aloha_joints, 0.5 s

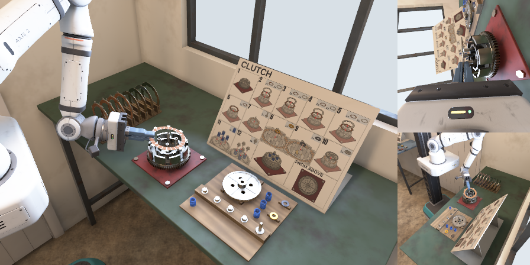R joints -29 65 139 -120 91 110, 477 12 102, 83 -53 -18, -15 10 -98, 2. Torso joints 590. Camera 188 -643 672, 45 64 -62, 82 -57 1
[-0.511, 1.126, 2.420, -2.088, 1.583, 1.927, 0.02, 0.590]

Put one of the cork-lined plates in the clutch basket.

[-0.511, 1.188, 2.375, -2.088, 1.590, 1.941, 0.11, 0.591]
